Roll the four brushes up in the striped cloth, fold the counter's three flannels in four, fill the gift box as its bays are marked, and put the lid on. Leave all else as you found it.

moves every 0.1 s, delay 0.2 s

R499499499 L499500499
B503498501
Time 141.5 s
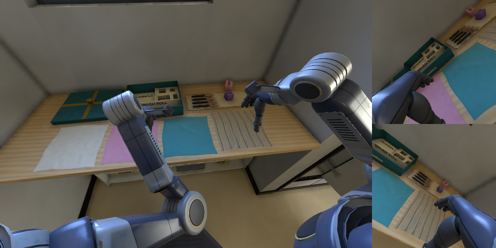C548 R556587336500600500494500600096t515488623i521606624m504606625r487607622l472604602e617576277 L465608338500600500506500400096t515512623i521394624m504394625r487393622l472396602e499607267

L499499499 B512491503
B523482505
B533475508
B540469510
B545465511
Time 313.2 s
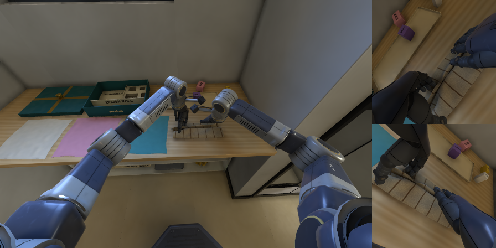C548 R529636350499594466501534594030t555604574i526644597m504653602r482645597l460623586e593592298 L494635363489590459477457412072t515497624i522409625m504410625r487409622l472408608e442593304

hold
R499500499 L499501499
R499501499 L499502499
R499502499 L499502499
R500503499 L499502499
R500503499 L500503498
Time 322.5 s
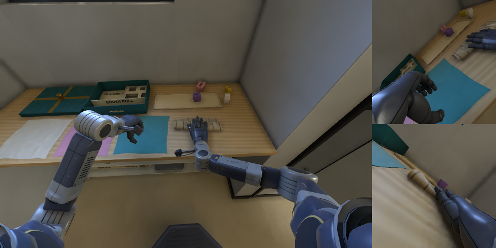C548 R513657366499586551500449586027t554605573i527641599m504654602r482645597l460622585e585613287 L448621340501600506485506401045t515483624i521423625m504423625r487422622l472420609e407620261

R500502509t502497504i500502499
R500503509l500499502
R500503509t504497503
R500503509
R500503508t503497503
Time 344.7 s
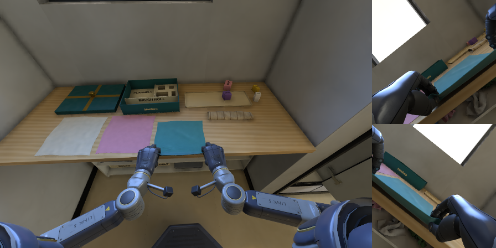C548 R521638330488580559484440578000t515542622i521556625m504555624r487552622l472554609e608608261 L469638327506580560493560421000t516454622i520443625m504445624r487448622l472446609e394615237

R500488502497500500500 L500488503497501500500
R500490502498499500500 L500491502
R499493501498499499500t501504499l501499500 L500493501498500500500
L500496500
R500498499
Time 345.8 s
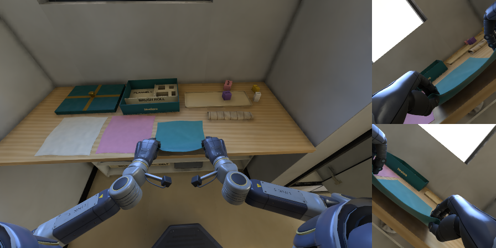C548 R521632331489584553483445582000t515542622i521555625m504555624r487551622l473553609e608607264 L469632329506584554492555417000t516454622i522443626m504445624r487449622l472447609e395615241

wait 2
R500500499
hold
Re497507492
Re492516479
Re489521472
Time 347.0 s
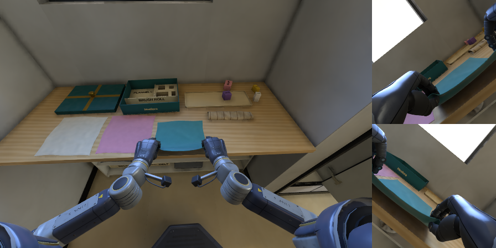C548 R521632331489584554483445582000t515542622i521555625m504555624r488551622l473553609e600619246 L469631329506584554492555417000t516454622i522443626m504445624r487449622l472447609e395615241

Re480512477
Re481510480
R500495499498502501500 L501496503499502501500
R500491500496504501500 L501491508497504502500
R499486500494506501500e481511513 L502486513495506503500
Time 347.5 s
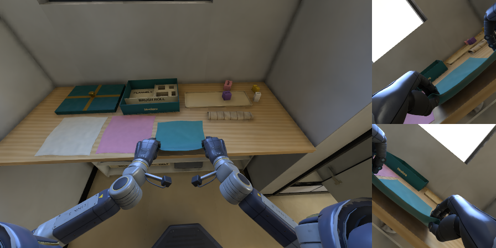C548 R521631331490584553484446583000t515542622i521555625m504555624r488551622l473553609e590626236 L469631330506584554490554416000t516454622i522443626m504445624r487449622l472447609e394614242

R499483500493507501500e471515516 L503483516493507504500
R499480500492508502500e448521508 L504481518493508504500
R500479501492509502500 L505480518493509504500
R499480500492509501500 L505480517493509504500
R499484498492508501500 L504482515493508504500
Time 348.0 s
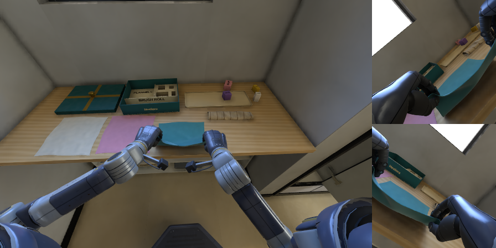C548 R521622331493591542498458591000t515542622i521555625m504555624r488551622l473553609e566635240 L470622338506591542475542413000t516454622i522443625m504445624r487449622l472447609e391605260

R500485498492507501500 L504483515494507503500
R501481500492508501500e414477506 L505481517493508503500
R500478501492509502500e418467513 L506479520492509504500
R499477501491510502500e428460516 L506478521492510505500
R499477501491510502500e440457517 L507478520492510505500
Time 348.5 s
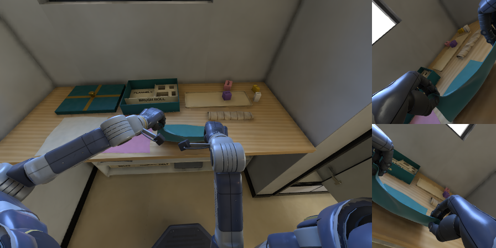C548 R521612331497596527514473595000t515542622i521555625m504555624r488551622l473553609e516627240 L473612348505596528458527413000t516454622i522443625m504445624r487449622l472447609e389585278

R498479500493510503500e453458513 L510479518493511504500
R497481499494511503500e464462506 L513482517495512504500
R497483498497513503500e474468500 L515484515498512504500
R497486498499514504500e484479498 L516486513500513504500
R496488498500514504500 L516488512501514504500
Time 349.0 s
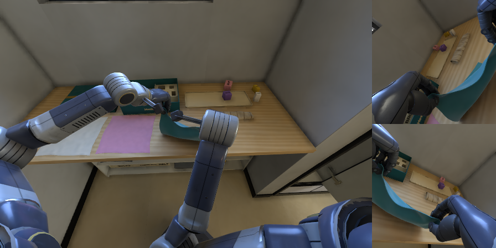C548 R519601331496599515535487593000t515542622i521555625m504555624r488551622l473553609e492606245 L478601359501599516438513422000t516454622i522444625m504445624r487449622l472447609e396570290

R495489498500514504500 L517489512502514504500
R495489498500514504500 L518489512501514504500
R495488498500514504500 L518489512501514504500
R494489498500514504500 L518488512502514504500
R494489497500513504500 L518488512502514504500
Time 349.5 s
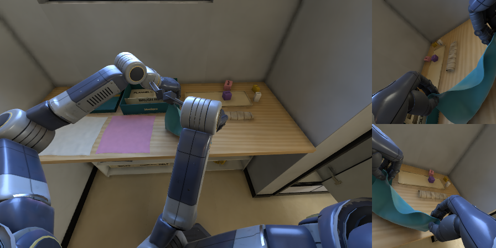C548 R516595330492598516560491580000t515542622i521555625m504555624r488551622l473553609e487599245 L487595366498598518419508442000t515453622i522444625m504445624r487449622l472447609e406566299

R495488497499513504500 L518488512501514504500
R495488498499514504500e497493512 L518488512501514504500
R494490498500514504500e502501517 L519489512502514504500
R494491498500514504500t501505498m501499500e503502518 L519489512502514504500
R494492497500514504500t501504499e502500517 L517489511502513504500
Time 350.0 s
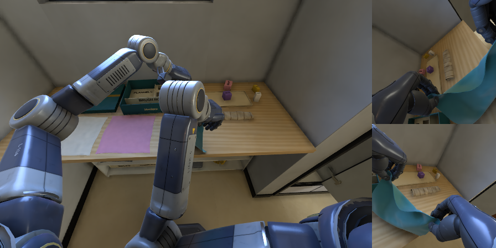C548 R512589329490598518579497561000t515542622i521555625m504555624r488551622l473553609e486595249 L497589374496598521406503467000t515453622i522444625m504444624r487449622l472447609e420561306

R493493497500513504500t501505498e502500516 L514491510501513504500
R491496497500510504500t501504499e502500511 L508495509501512503500
R494499498500506502500 L503499507501510503500
hold
R500500498
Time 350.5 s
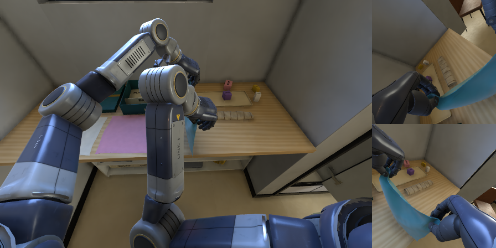C548 R508586328488597521590502543000t515542623i521555625m505554624r488551622l473553609e486595255 L502586380494597523401497490000t515453622i522444625m504444624r487449622l472447609e434557310

R501500498500499501500
hold
R501499499 L501500499
hold
hold
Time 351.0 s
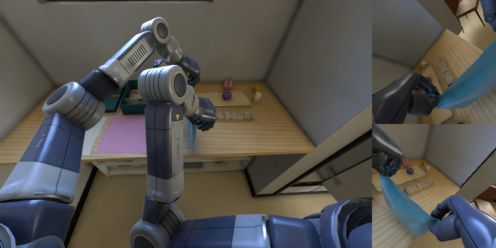C548 R508586328487597521590503543000t515543623i521555625m505554624r488551622l473553609e486595255 L502586380494597524401496490000t515453622i522444625m504444624r487449622l472447609e435557310

R501499498
L501499499
R501499498
hold
L501500499
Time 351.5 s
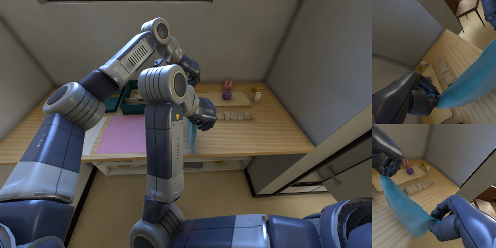C548 R508586328487597521590503543000t515543623i521555625m505554624r488551622l473553609e486595254 L502586380494597524401496490000t515453622i522444625m504444624r487449622l472447609e435557310

hold
hold
L501499499
hold
hold
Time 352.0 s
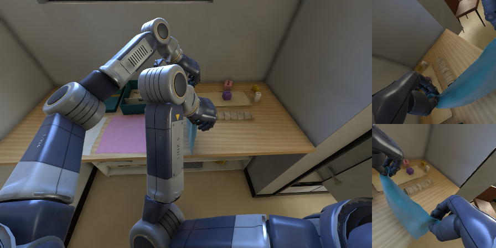C548 R508586328487597521590503543000t515543623i521555625m505554624r488551622l473553609e486595254 L503586380494597524401496490000t515453622i522444625m504444624r487449622l472447609e435557310

hold
hold
hold
hold
hold
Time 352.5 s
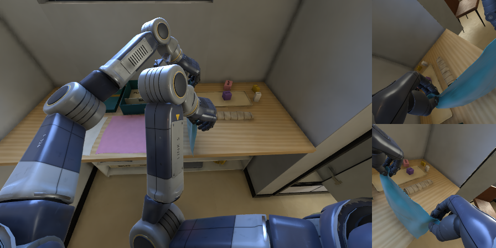C548 R508586328487597521590503543000t515543623i521555625m505554624r488551622l473553609e486595254 L503586380494597524401496490000t515453622i522444625m504444624r487449622l472447609e435557310

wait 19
R497502499499499499500 L498502499
R493505499499498499500 L494505499
R489508498499496499500e498499491 L491508499500501499500
R486509498498495499500e497498487 L489511499
R483511498498495499500t501505498i499494498e498498488 L487512499
R482513498498495498500t501508497i499493498m500498500e498499488 L486513499501500499500
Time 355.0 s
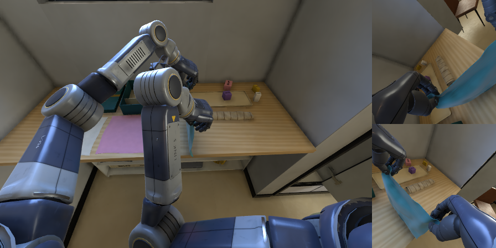C548 R504589328488598518588502547000t515543623i521556625m505554624r488551622l473553609e486595251 L499589380495597524400497491000t515453622i522444625m504444624r487449622l472447609e431560310

R483514498t502510496i499492497m500498499e498499487 L485515499
R483514498500499500500t502512495i499490497m500497499l500499500e499499488 L484515499
R484515498500500501500t502514494i499489496m500496498r500499500e499499489 L484515498500500501500
R485516498t503516493i499488495 L484515498
R484516498500500501500m500496498 L484516498500500501500
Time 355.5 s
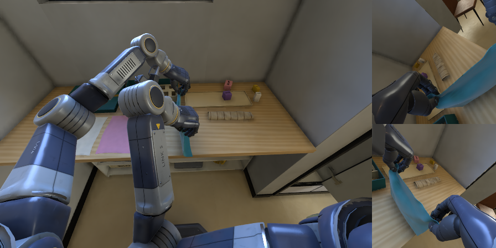C548 R494597327489598515586502552000t515543622i521555625m504554624r488551622l473553609e485595243 L491597380496597524400498491000t515453622i522444625m504444624r487449622l472447609e424566307

R484516498 L484516499501500501500
R484516497499500501500 L484516499e489507495
R484515497 L484515498500500501500
R484515498 L484515498500500501500
R484516498500500501500 L484515499
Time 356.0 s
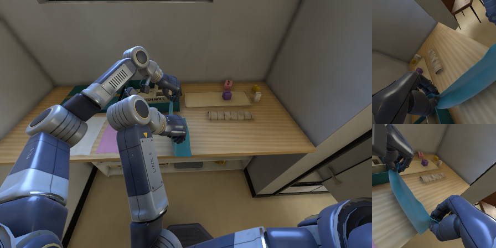C548 R485606327488598514586503552000t515544622i521556625m504554624r488550622l473552609e486597241 L481606379494597525400496491000t515453622i522444625m504444624r487449622l472447609e417571304

R485516498 L484515499501500501500
R485515498500499501500 L484515498
R485514498499499501500 L486514498
R487512498499500501500 L488512499500500501500
R491509498 L491509499
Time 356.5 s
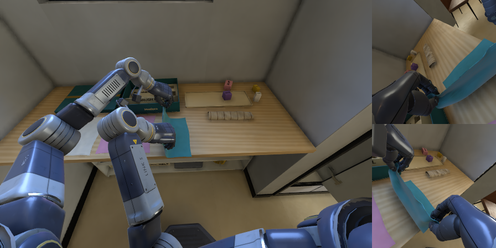C548 R475615326487598514585504552000t515544622i521556625m504554624r488550621l473552609e487598240 L472615379493596525401495491000t515453622i522444625m504444624r487449622l472447609e412577301

R494507498 L493507499
R497503498 L496503499
hold
hold
R501499499
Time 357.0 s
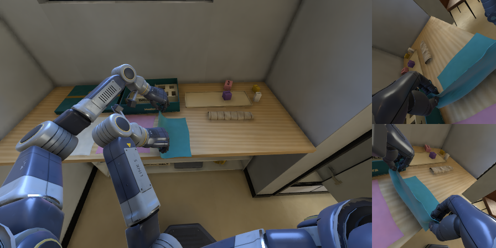C548 R471619326486598513585505552000t515544622i521556625m504554624r488550621l473552609e487598239 L467619378493596525401495491000t515453622i522444625m504444624r487449622l472447609e410579299

L503499500
R505500500500501502500 L505500501500500501500
R510502501500502503500 L508501501500499503500
R514503501499503503500 L512503502501499504500e508494506
R517504502499504504500e504506504 L515504502501499504500
R520505503499505505500 L517505503500499504500
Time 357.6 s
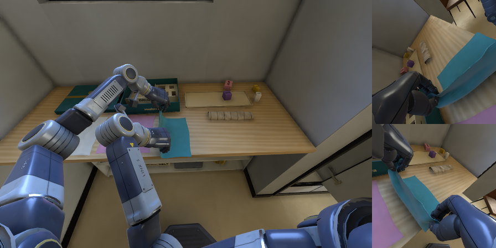C548 R473620327484598513586507550000t515544622i521556625m504554624r488550621l473552609e488599239 L469620379490596525401492490000t515453622i522444625m504444624r487449622l472447609e413577301

R522506503499505505500 L517506503500499505500
R522507503499505505500 L517507503500499505500
R521508503499505505500 L518508502500499505500m500505498
R519510503499504505500 L517510502501499505500
R519512502499502504500 L517511502501499505500
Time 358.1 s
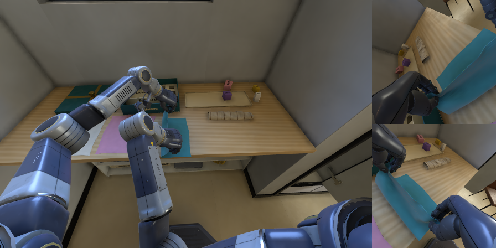C548 R483624329476596513589517541000t515544622i521556625m504554624r488550621l473552609e490602241 L478624381481595525402484489000t515453621i522444625m504444624r487449622l472447609e421576305

R518513501498501504500t502509496i500491497m500498499 L516513501500500504500
R516514501498500504500t502507498i500492498m500498500 L516515501500500504500
R516515501499500504500t501505499i500493498m500499500 L515516501500500504500
R515516501499500503500 L515515500499500504500
R514515500499500503500t501509497i499491497m500498499r500499500l500499500e507509503 L514514500500500504500
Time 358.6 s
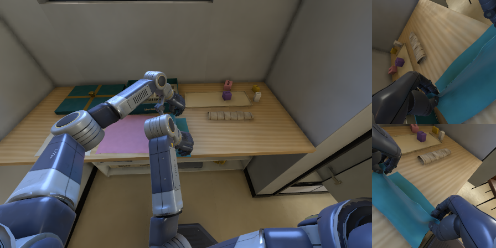C548 R492631331469594511589525538000t515543623i521555626m504553624r488550621l473552609e492606241 L486631383473593525404475488000t515453621i522444625m504444624r487449622l472447609e431577308

R513512500499500503500t501506498i499493498e506509503 L513512501500500503500
R510509500499500502500 L510510501500500502500
R507507500499500502500r500499500l500499500 L507507500500500502500
R504504499 L503503499
hold
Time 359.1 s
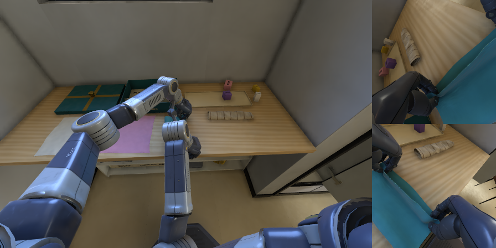C548 R498638331463593509587531538000t515543623i521555626m504553625r488549622l473551609e494609242 L492638383467592523406469488000t515453621i522444625m504444624r487449622l472447609e440578309

hold
hold
R501499499 L502499499m500504498
Rt500499500i499499499m500504501r499506501l499506501 L503498499t502496498i499505498m500499500r500494500l499495501
R502498499t500487501i500510500m500513501r500513501l498514501 Lt500513502i499492500m500490501r500489500l499489501
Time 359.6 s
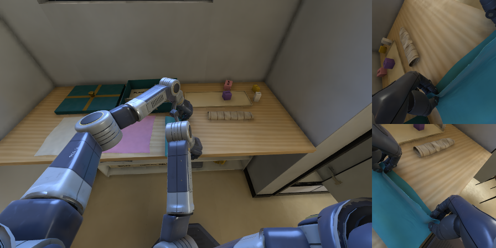C548 R499639331463592509587532538000t515543623i521555626m504553625r487548622l472551609e495609242 L493639383467591523406469488000t515453621i522444625m504444624r487449622l472447609e440578309

R502498499500501499500t500479501i500516500m500514500r499525502l499521500 L502497499t500525503i499485500m500484501r500479500l500480500
R502498499t500480501i500517500m500512500r500519500l501517499 Lt501527503i499483500
R502498499m500510500r501510499l501510499 L502498498t500518501i500488500m500491500r500488500l501491499e502496501
R503498500r501504498l501506499 L502498499t500507500i500495500l501495499
Ri500501500 L503497499
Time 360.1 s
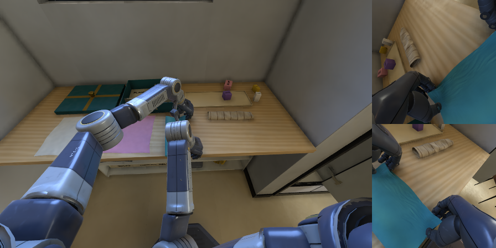C548 R500638331464593509588531537031t515523624i521571626m504568625r487571623l472571610e494609242 L494638383467591523406469488033t515476624i521429625m504429625r487429622l472428610e441577310

R502499499 L503498498i500501500
R502498499 L502498499
R502498499 L501495499500501499500
R502497499 L501492498501501497500
R502495499501500499500 L501489499501500496500
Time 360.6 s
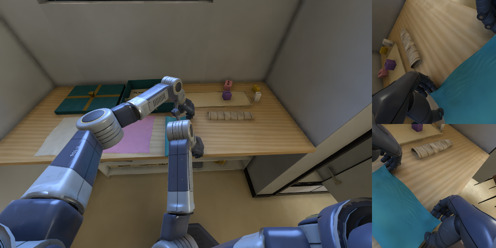C548 R501638332464593509588531537038t515520624i521574626m504573625r488574621l472576609e494609242 L495637384467591524406469488038t515480624i521427625m504426625r487426622l472424609e441576310

R501493499501500498500 L502487499500500496500
R501490499501500497500 L502486499500500496500
R502487499502500496500 L502486499501500496500
R502486499502500496500 L502488499501500497500
R502487499502500496500 L501491499500500498500
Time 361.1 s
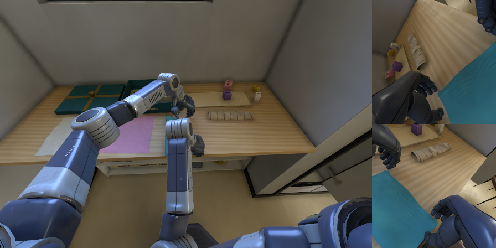C548 R502634332467594510589527537038t515520624i521574626m504573625r488574621l472576609e494608242 L496631384474593525404476488038t515480624i521427625m504426625r487426622l472424609e437575310

R502489500501500497500
R501491499501500498500
R501495499
L501499498
hold
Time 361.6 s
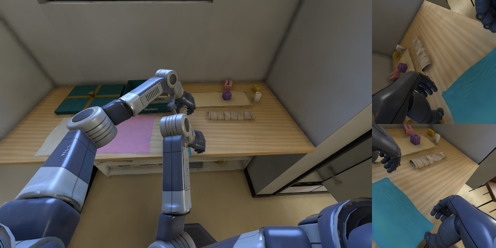C548 R503628332473595513590521538038t515520624i521574626m504573625r488574621l472576609e493607243 L496628384476594525403479488038t515480624i521427625m504426625r487426622l472424609e437575310

hold
R505499498500497498500t500499500i500501500m500501500r500501500l500501500 L499498496500497499500
R510498497500494496500t500497500i500503500m500503500r500503500l500503500 L497497492500494497500
R514498496501491496500r500503500e509511499 L496496488500492497500
R518498494501489495500t500497500i500503500m500503500r500503500l500503500 L495494485500491497500r500501500e478498495
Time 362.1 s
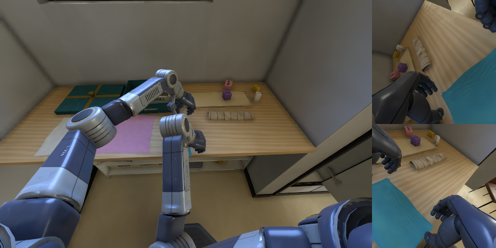C548 R504628331474596512589519541039t515520624i521574626m504574625r488574621l472576609e493608242 L496628383477594524403480485038t515480624i521427625m504426625r487426622l472424609e433575309

R521497494501487494500t500497500i500503500m500503500r500504500l500504500 L494494484500489496500t500499500m500501500
R523497494501485493500t500497500i500503500m500503500 L493493483499488495500
R524497493501485493500t500495500i500504500m500504500r500504500l501504500e508508494 L493493482499487495500
R523497493501485493500t500497500e504504493 L493494481499487495500l500501500
R524497493500486493500t500495500i500505500m500505500r500505500l501502500e507506495 L493495481499487495500
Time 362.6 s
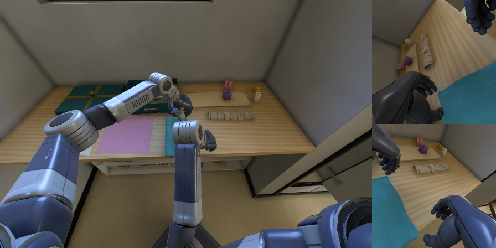C548 R515627329483598509578508562048t515515624i521579626m504579625r488579621l472581609e500615239 L493625374480596519407488466037t515479624i521427625m504427625r487427622l472424609e420575305

R524498494501486493500i500503500m500503500r500503500l500503500e512510498 L493496482499487496500
R522499496502486494500i500503500m500503500r500503500l500502500e515513499 L495498483501487495500
R522499498503486495500l500502500 L495500483503487494500
R522499499503486495500l500501500 L495501482503486493500
R521499500504486495500 L496502482504486492500
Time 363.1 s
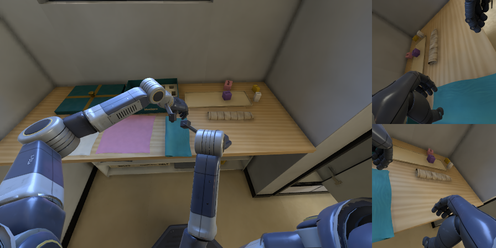C548 R528626326493599508559498581059t515510624i521584626m504584625r487584621l473586609e506621237 L489623365485598516417497444037t515479624i521427625m504427625r487427622l472425609e409577299

R522500500504486496500 L496503483504486492500
R522500500504486496500 L496503483504486493500
R522500500504487496500 L497503482504486493500
R522500500504487496500e527514503 L497504482504486493500e493520484
R521499500504486495500e529513503 L497505483504487493500
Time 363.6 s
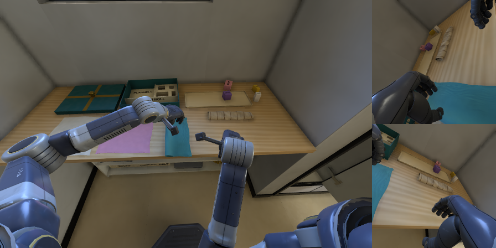C548 R540626327499599514534487593059t515510624i521584626m504584625r487585621l473587609e518628238 L487624356495598521436513424037t515479624i521427625m504427625r487427622l472425609e402587290

R519499501504486496500 L498505483504487493500
R516500501504488497500 L499506482506487493500
R513500501504490498500 L501507482508487494500
R510500501504492500500e520505499 L503509481509487495500
R509500501503493500500e521505498 L504510481510488496500
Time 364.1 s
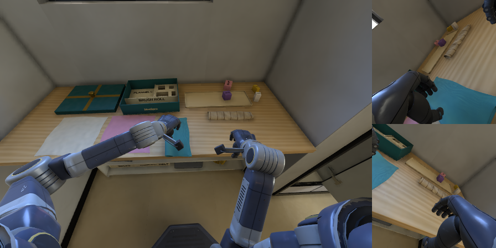C548 R551626329502598521509479597059t515510624i521584626m504584625r487585621l473587609e532634239 L486628346502595531460529413037t515479624i521427625m504427625r487427622l472425609e402603279

R508500501503492500500e517503498 L505510481510488497500
R508500502504492501500e512502498 L506510481511488497500
R507500502504493501500e510502499 L506511481511488496500
R506500501504493500500e509502499 L505511481511488496500
R506500501504493500500e508501500 L505510483510488496500
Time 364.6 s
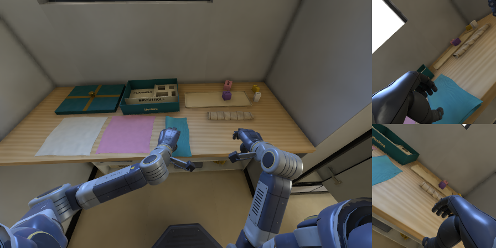C548 R555626330498596528494472596059t515510624i521584626m504584625r488585621l473587609e540636238 L488633337501587549484548414037t515479624i521427625m504427625r487427622l472425609e410619267

R505500501503493500500e507501501 L505510485510488496500
R506500502503493500500e510501501 L505512488508491497500
R505500503504493501500e512501500 L504513491506494498500
R503500503503494501500e511501500 L502513497
R501500502503495500500 L500512503501499500500
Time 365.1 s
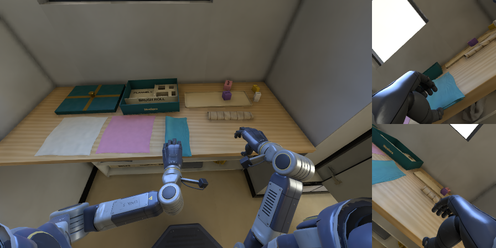C548 R558626332494594533482467593059t515510624i521584626m504584625r488585621l473587609e544636239 L491639330496578562504562422037t515479624i521427625m504427625r487427622l472425609e417626261

R501499501502497500500 L499508503
hold
hold
hold
hold
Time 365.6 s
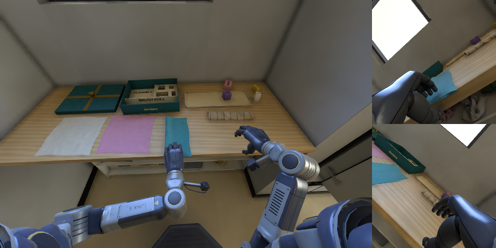C548 R559626333491593536475463589059t515510624i521584626m504584625r487585621l473587609e548636239 L491644330495576564507565424037t515479624i521427625m504427625r487427622l472425609e418627260

hold
R499500499 L499499500
hold
R499499499 L499499499
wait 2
L500502499
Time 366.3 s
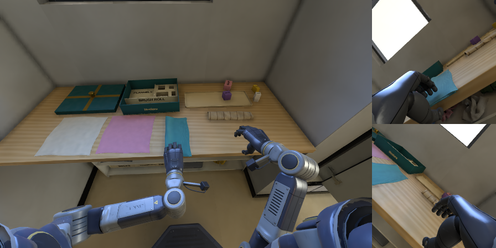C548 R558626333491593536476463589059t515510624i521584626m504584625r487585621l473587609e547636239 L491644330495576564507565424037t515479624i521427625m504427625r487427622l472425609e418626260

L500504499500500501500
L499504499
L500503499
L500502499
Lt500497500i500503500m500502500r500502500l500502500
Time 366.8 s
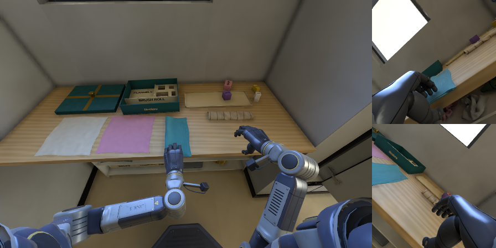C548 R558626333491593536475463589059t515510624i521584626m504584625r487585621l473587609e547636239 L491645330494576564506565424037t515479624i521427625m504427625r487427622l472425609e418626260

Lt500495500m500501500r500506500l500505500
L500498498t500498500i500503500m500503500r500504500l500503500
L500498497t500498500m500501500r500505500l500505500
L500498497t500492498i500505499m500503499r500504500l500504500
L500498497t500497500i500505500m500505500r500502500l500503500
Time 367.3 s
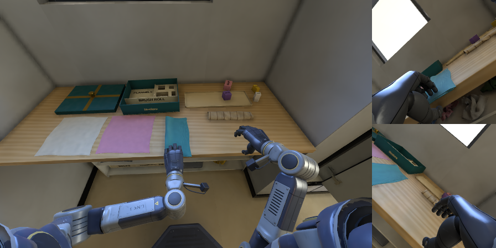C548 R558626333491593536475463589059t515510624i521584626m504584625r487585621l473587609e547636239 L491645330494576564506565424031t515476624i521430625m504429625r487431622l472429609e418626260

L500498497t500498500r500503500l500503500
L500498497t500500501i500504500m500504500
L500498497t500498501i500505500m500505500r500504500l500504500
L499498497t500497501i500505500m500505500
L499498497t500496500
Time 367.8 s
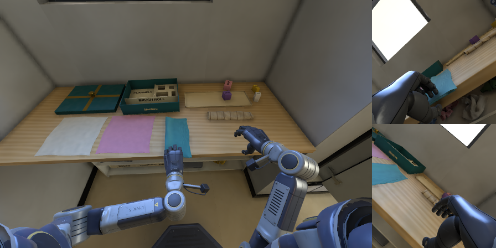C548 R558626333491593536475463589059t515510624i521584626m504584625r487585621l473587609e547636239 L491644328494576564506565424021t515471624i521436625m504435625r487436622l472434609e418626260

Lt500495499i500503499m500501499r500505500l500505500
Lt501490497i500506498m500503499r500506500l500506500
Lt500498500i500502500m500501500l500504500
Lt500496499i500503499m500502500l501502500
Lt500496499i500503499
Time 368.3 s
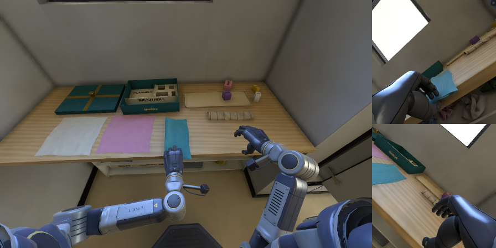C548 R558626333491593536475463589059t515510624i521584626m504584625r487585621l473587609e547636239 L491644328494576564506565424008t516463623i521441625m504440625r487443622l472441609e418626260

Lt500496499m500502500r500502500l500502500
Lt500499500i500502500m500501500
Lt500502500i500501500
Lt500502501
Lr500502499
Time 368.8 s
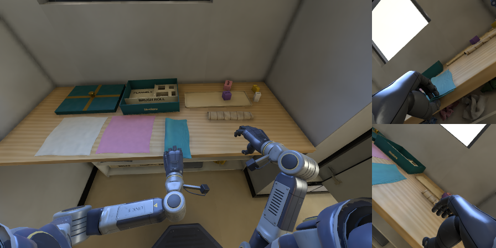C548 R558626333491593536475463589059t515510624i521584626m504584625r487585621l473587609e547636239 L491644328494576564506565424007t516463623i521441625m504440625r487444622l472443609e418626260

Lt500502501
Ll500501500
Li500501500
L500500498
L501499497i500500501r500499500l500498500
L501499496499500499500t500499500i500499500
L500498496t500493498i500503499m500501500r500501500l501500500
